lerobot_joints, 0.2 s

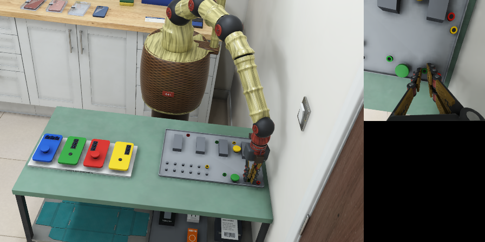R joints -35 58 23 52 0 46 18, 648 435 24, 0 0 -100, -30 95 0, 15. Torso joints 300. Base. Camera 1853 208 1220, -78 -6 -62, -14 99 9
{"j1.pos": -35.1, "j2.pos": 58.3, "j3.pos": 23.4, "j4.pos": 51.6, "j5.pos": -0.2, "j6.pos": 46.2, "j7.pos": 17.7, "grip.pos": 11, "t1.pos": 299.7, "forward.pos": 0.0, "left.pos": 0.0, "turn_left.pos": 0.0}

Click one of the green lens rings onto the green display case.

{"j1.pos": -35.2, "j2.pos": 57.8, "j3.pos": 23.4, "j4.pos": 51.8, "j5.pos": -0.2, "j6.pos": 46.3, "j7.pos": 17.7, "grip.pos": 0, "t1.pos": 299.7, "forward.pos": 0.1, "left.pos": 0.0, "turn_left.pos": 0.0}
